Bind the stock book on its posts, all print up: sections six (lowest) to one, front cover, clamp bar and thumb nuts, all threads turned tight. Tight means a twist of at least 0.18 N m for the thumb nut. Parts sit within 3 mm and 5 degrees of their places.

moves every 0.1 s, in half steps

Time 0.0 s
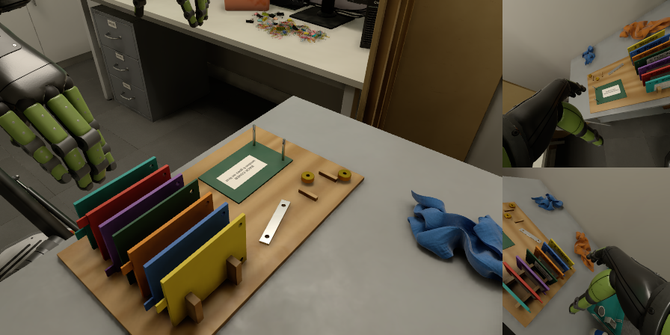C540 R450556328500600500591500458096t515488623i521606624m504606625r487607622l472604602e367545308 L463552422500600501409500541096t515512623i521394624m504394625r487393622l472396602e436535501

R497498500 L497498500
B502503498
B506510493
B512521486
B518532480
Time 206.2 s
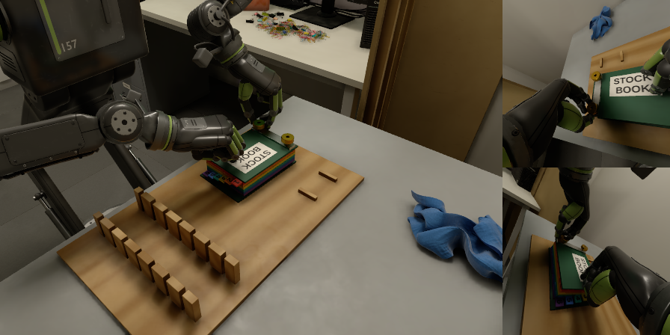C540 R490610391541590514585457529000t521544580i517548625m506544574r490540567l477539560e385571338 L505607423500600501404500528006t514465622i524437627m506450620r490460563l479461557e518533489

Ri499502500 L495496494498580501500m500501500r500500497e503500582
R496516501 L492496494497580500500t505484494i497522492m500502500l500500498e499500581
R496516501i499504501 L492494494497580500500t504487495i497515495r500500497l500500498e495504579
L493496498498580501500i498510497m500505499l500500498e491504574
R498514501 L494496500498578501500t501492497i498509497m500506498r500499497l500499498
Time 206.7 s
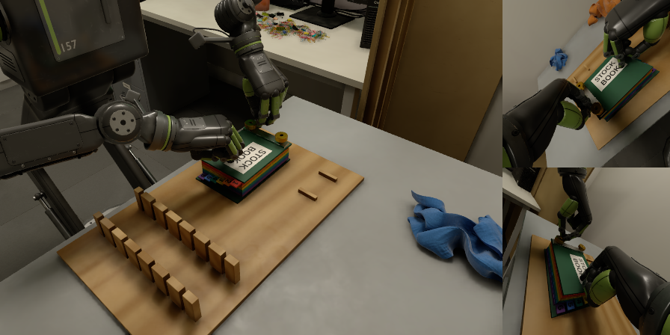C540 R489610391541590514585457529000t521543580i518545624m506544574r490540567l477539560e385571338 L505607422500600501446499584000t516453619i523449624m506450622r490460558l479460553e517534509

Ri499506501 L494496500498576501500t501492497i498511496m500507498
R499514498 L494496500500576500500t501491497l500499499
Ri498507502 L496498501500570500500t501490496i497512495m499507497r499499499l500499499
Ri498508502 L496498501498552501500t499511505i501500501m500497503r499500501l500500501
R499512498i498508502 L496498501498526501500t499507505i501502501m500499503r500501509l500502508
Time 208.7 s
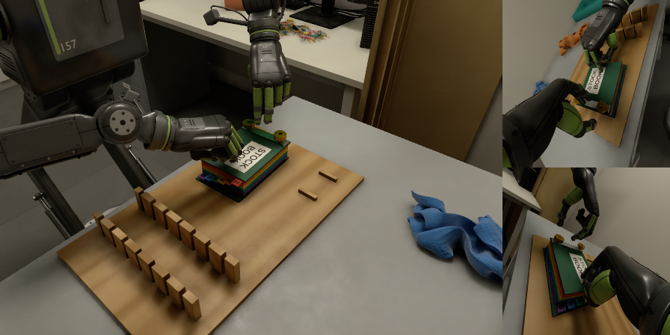C540 R489610391541590514585457529000t521544580i517551626m506544574r490540567l477539560e385571338 L505601422500600501484499599040t515480624i525425626m506426626r490460565l479460559e515534518

L494500500500444500500t500500501i499500500
Ri498507501 L492500499498434501500
L490498498498428501500m500501500e508486451
L490500498501424502500t500499500i500501499
L492498497501424502500
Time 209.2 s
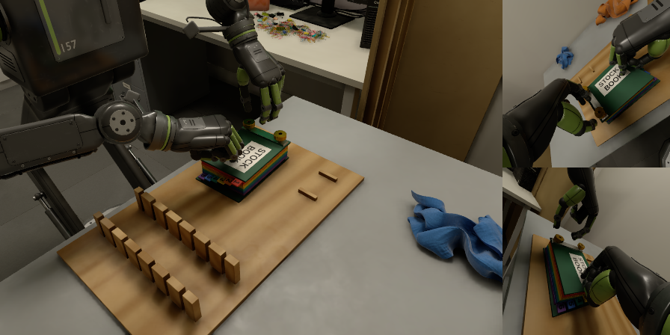C540 R489610391541590514585457529000t521544580i517551625m506544574r490540567l477539560e385571338 L503601421500600500428499570038t515480624i524427625m506426626r490460566l478460559e517531507

Ri499506501 L489500496500424500500
L490500498500424500500e498482409
L492500499500424500500
L490498501501424502500e486484414
L490500501501430502500e483486422
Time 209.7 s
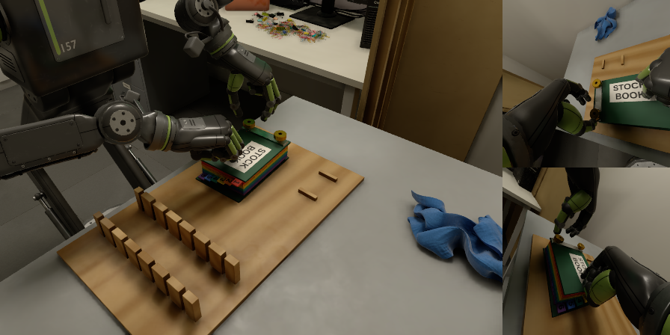C540 R489610391541590514585457529000t521544580i517551625m506544574r490540567l477539560e385571338 L500601421500600500400500508038t515480624i524427625m506426626r490460566l478460559e516528484

L493500498500438500500e484492437
Ri499506501 L494500500500448500500
L494500500500458500500
R500514500i499505501 L496500501501468502500
L497502503501478502500
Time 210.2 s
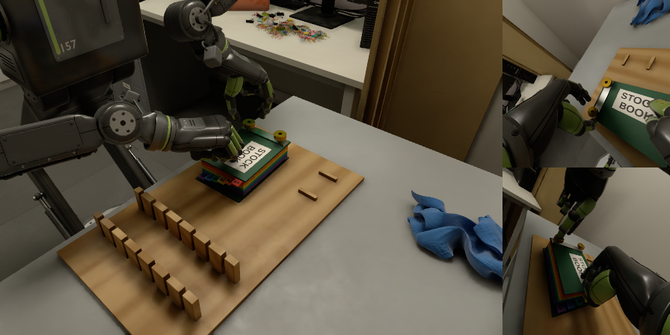C540 R489610391541590514585456529000t521544580i517551625m506544574r490540567l477539560e385571338 L499602421500600500405500467038t515480624i524427625m506426626r490460566l478460559e513528472

R500512500 L498502501500490500500
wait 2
R500514500 L501498502500500500500
Ri499505501
L501502502
R500512500 L503510503
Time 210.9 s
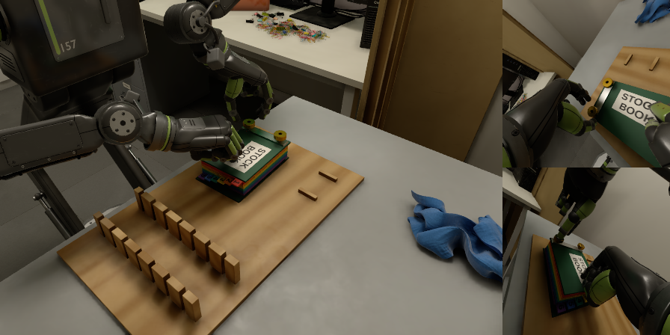C540 R489610391541590514585456529000t521544580i517551625m506544574r490540567l477539560e385571338 L499602421500600500406500465038t515480624i524427625m506426626r490460566l478460559e513528471

Ri499504501 L504518505
R500514500 L504520505
L501516502
Ri499503500 L500508500
hold
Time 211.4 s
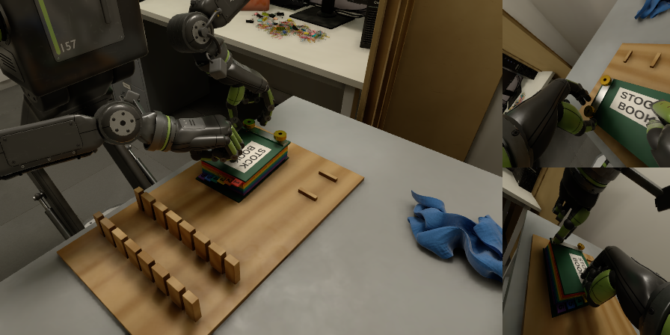C540 R489610391541590514585456529000t521544580i517550625m506544574r490540567l477539560e385571338 L499606421500600500406500465038t515480624i524427625m506426626r490460566l478460559e513531471

hold
Lt500498500i500501500m500503499
L500500503499498498500t500496500i500504500m500506499
Ri499504501 Lt500496500m500506500
Lt500496500i500504500m500505500
Lt500496500i500503500m500505500
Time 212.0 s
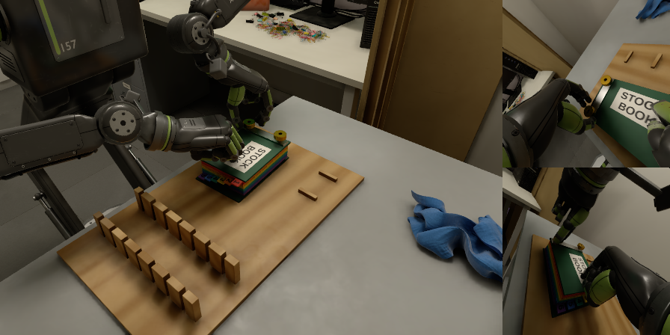C540 R489610391541590514585456529000t521544580i517551625m506544574r490540567l477539560e385571338 L499607421500600500407500464028t515475624i524431625m506433625r490460566l478460559e513531471

Ri499503500 Lt500496500i500503501m500505500
Lt500501500i500503500m500505500
Li500504500m500505500
Ri499502500 Li500506500m500505500
L500498500500502500500m500505500
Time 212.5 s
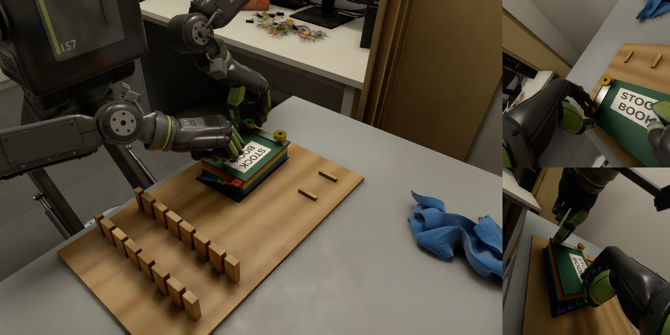C540 R489610391541590514585456529000t521544580i517550625m506544574r490540567l477539560e385571338 L500607421500600500407500464022t515476624i524437625m506440626r490460566l478460559e513531471

L498498501500510500500i500505500m500499500
L498498501500520500500i500506500m500499499
Ri499503500 L498498501500534500500i500506500
Ri499503500 L497498500500546500500t500489498i499505498m500507498r500500499e506486532
Ri499504500 L497500500500554500500t501479495i498509496m499511496r500500497l501500498
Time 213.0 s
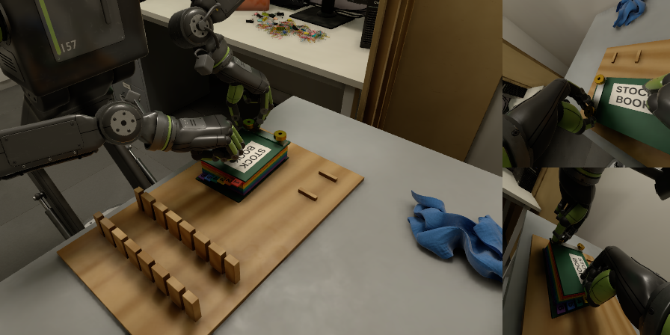C540 R490610391541590514585456529000t521544580i517549625m506544574r490540567l477539560e385571338 L500607421500600500400500492018t516474624i525441626m506441625r490460565l478460559e514530475

L496498501500562500500t502471491i497513494m499515494
L497498503500566500500t502473490i497514494r500500497l501500497
L497498503499566498500t502473490i496516494m500516493r500500497e511494567
Ri499504501 L497498503499564498500t501474490l500500498
L497498503500564500500r500500497l500500498
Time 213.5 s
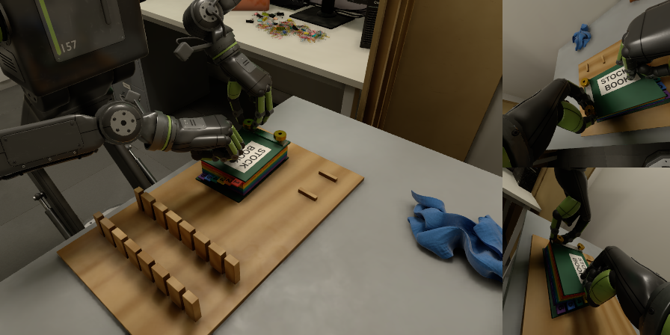C540 R490610391541590514585456529000t521544580i517550625m506544574r490540567l477539560e385571338 L499607421501600500413501549016t518471624i524440626m508441626r491460561l479460556e517529490

Ri499505501 L496498501500566500500e505504575
Ri499506501 L496498501498566501500t499474490r499500497l500499498
R499512498 L494498502498566501500
L494498502500564500500r500499498l500499498e498522565
R499514498 L495498504500558500500
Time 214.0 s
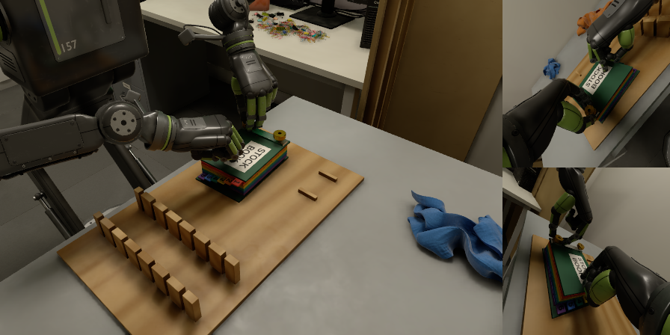C540 R490610391541590514585457529000t521544580i517550625m506544574r490540567l477539560e385571338 L499607421501600500456501590016t518471624i524439626m508441626r490460557l478459553e517532508

L497498503500550500500e496514538
R499512498 L497498503500540500500t498475491r499499499l500499498e498516528
Ri499506501 L497498503501528502500
L497498503500514503500
Lm497517492r500498499
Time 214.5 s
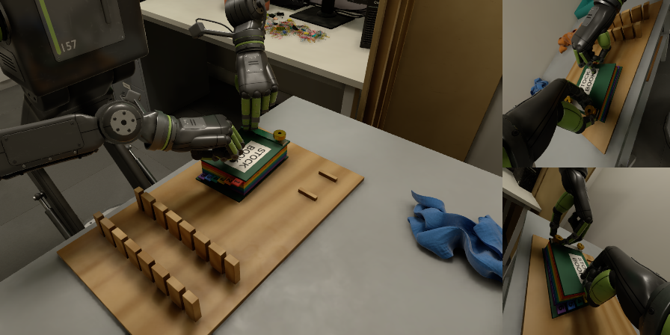C540 R489610392541590514585457529000t521544580i517550625m506544574r490540567l477539560e385571338 L499607421501600499481501598016t517471624i524440626m508441626r490458556l478458551e516535514

hold
hold
Ri499506501 L500498503503508500500t499474490m500517491
L500498503504520502500t499473489
L500498503504534502500e500508503
